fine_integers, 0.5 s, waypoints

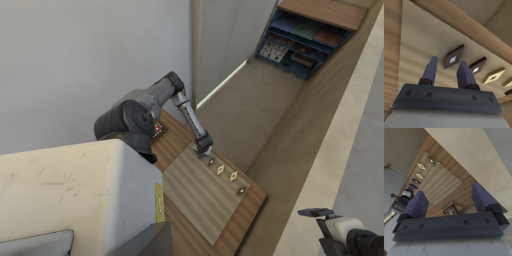R 480 -80 1244, 0 0 -100, 0 -100 0, 94. L 270 296 875, 0 0 -100, 84 -55 0, 44. Base. Camera 170 63 1668, 8 46 -88, 99 -16 0
47980,-8047,124446,31408,-1,7,9400,27006,29555,87540,-27620,-14955,15,4399,0,0,0

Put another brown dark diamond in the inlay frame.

47967,-8037,124440,31415,0,3,9400,28146,28693,87026,-27521,-15138,5,4399,6,-29,-2
